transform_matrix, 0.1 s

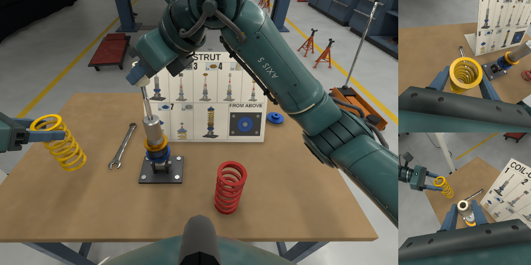R 462 117 334, 33 66 -67, 90 -44 0, 33. L 441 356 200, 66 -38 -65, -51 -86 0, 64. Base. Head 0 45. Camera 111 0 521, 71 0 -71, 0 -100 0
right matrix: 0.300 0.896 0.327 0.462 0.601 -0.444 0.665 0.117 0.741 -0.003 -0.672 0.334; gripper: 0.033
left matrix: 0.560 -0.507 0.655 0.441 -0.330 -0.862 -0.385 0.356 0.760 -0.001 -0.650 0.200; gripper: 0.064
base: 0.000 0.000 0.000
head: 0.002 0.785

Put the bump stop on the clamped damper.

right matrix: 0.300 0.896 0.327 0.462 0.600 -0.444 0.665 0.117 0.741 -0.003 -0.671 0.321; gripper: 0.000
left matrix: 0.558 -0.507 0.657 0.440 -0.329 -0.862 -0.386 0.356 0.762 -0.001 -0.648 0.202; gripper: 0.054
